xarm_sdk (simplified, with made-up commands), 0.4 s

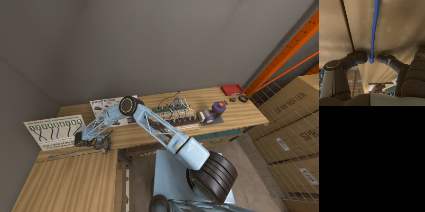R 293 676 4, 16 -32 -93, 96 26 7, 22, tips 0 -23 155, 30 123 158, 0 22 160, -30 125 157. Base. Head 3 53. Camera 13 206 999, 60 3 -80, 5 -100 0
arm.set_servo_cartesian([293.1, 676.3, 4.4, 175.5, 20.6, 103.7])
arm.set_gripper_position(124)
arm.move_thumb(0.0, -23.2, 155.3)
arm.move_index(30.3, 123.3, 158.3)
arm.move_middle(0.0, 22.3, 160.1)
arm.move_ring(-30.3, 124.6, 157.0)
base.move(0.0, 0.0, 0.0)
head.move(3.1, 53.0)

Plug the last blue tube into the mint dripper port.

arm.set_servo_cartesian([294.2, 676.7, -0.9, 175.1, 20.6, 103.5])
arm.set_gripper_position(91)
arm.move_thumb(0.0, -21.0, 158.4)
arm.move_index(30.3, 124.3, 157.3)
arm.move_middle(0.0, 17.7, 160.0)
arm.move_ring(-30.3, 124.9, 157.3)
